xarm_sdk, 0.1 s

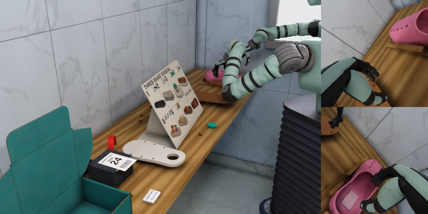R 619 34 148, 0 0 -100, 78 63 0, 43, tips 13 12 104, 20 68 105, 5 68 105. L 538 243 122, 0 0 -100, -93 -38 0, 37, tips 12 -15 104, 20 -64 105, 5 -64 105. Base. Camera -906 1267 695, 84 -38 -40, -42 -91 -2
right.set_servo_cartesian([618.7, 34.3, 148.1, -179.9, 0.0, 128.7])
right.set_gripper_position(454)
right.move_thumb(12.9, 12.3, 104.4)
right.move_index(19.8, 68.0, 105.3)
right.move_middle(5.5, 68.0, 104.9)
left.set_servo_cartesian([537.7, 242.6, 122.0, -180.0, -0.1, -67.8])
left.set_gripper_position(389)
left.move_thumb(12.1, -14.6, 104.5)
left.move_index(20.2, -63.8, 105.3)
left.move_middle(5.2, -64.4, 104.9)
base.move(0.0, 0.0, 0.0)

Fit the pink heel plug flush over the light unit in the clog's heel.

right.set_servo_cartesian([609.5, 26.5, 175.5, -179.7, -0.1, 128.7])
right.set_gripper_position(491)
right.move_thumb(13.1, 9.7, 104.5)
right.move_index(19.8, 69.0, 105.3)
right.move_middle(5.6, 69.0, 105.0)
left.set_servo_cartesian([537.8, 242.4, 122.3, -179.9, -0.1, -67.8])
left.set_gripper_position(393)
left.move_thumb(12.5, -13.7, 104.5)
left.move_index(20.1, -63.9, 105.3)
